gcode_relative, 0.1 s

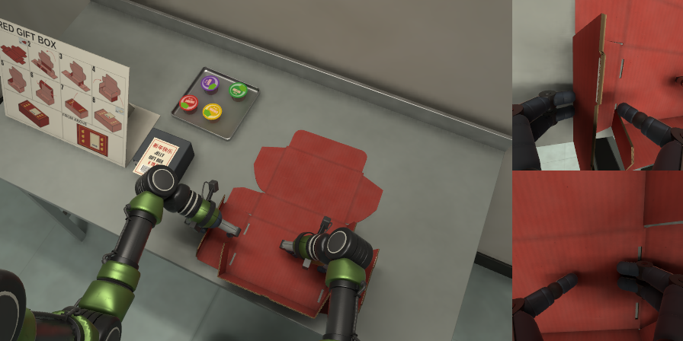R 487 -57 4, 7 1 -100, 3 -100 -1, 49, tips 0 -34 130, 12 32 131, -12 32 131. L 452 171 41, 7 -25 -96, 1 -97 26, 52, tips 0 34 129, 12 -35 131, -12 -36 133. Base. Camera 144 -101 1147, 40 21 -89, 42 -91 -2

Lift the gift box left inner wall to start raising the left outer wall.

T1 G91 G1 X0.0 Y0.0 Z0.0 A0.0 B0.0 C0.0 S64.4
T2 G91 G1 X-1.1 Y-11.3 Z10.3 A-1.0 B-1.2 C-0.2 S49.7
T2 M100 (index) 0.0 1.2 -0.4
